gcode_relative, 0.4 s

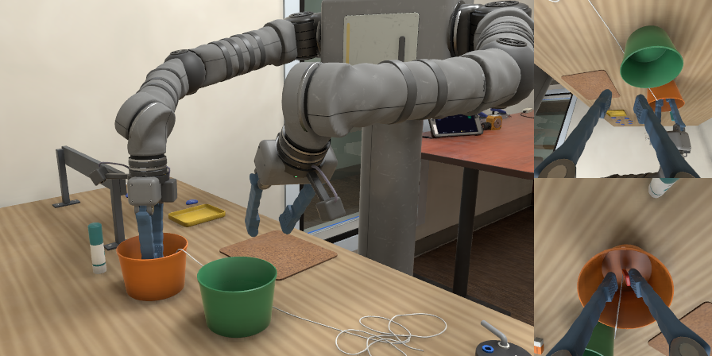R 673 -156 48, 6 3 -100, -82 -56 -7, 20. L 628 67 158, -29 -52 -80, 82 -57 7, 38. Camera 1204 485 423, -78 -57 -26, -59 81 -2

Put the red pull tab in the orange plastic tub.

T1 G91 G1 X0.0 Y0.3 Z38.8
